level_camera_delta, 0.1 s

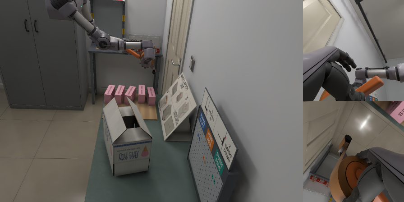R 34 710 1738, -1 1 100, -15 99 -1, 96, tips 15 -8 123, 27 118 119, 5 110 125, -16 106 122, -38 96 106. L -109 659 1813, 5 -1 -100, -50 87 -3, 60, tips 14 -9 124, 24 -84 125, 5 -85 125, -14 -85 122, -36 -85 110. Base. Camera 1803, 4 53 84, 100 -8 0

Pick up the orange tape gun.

R500499500500500500496t498532500i495452510m500470500r502494502l500500500 L503502470500502499501t500500500i500500500m500500500r500501500l500500500 B500500500
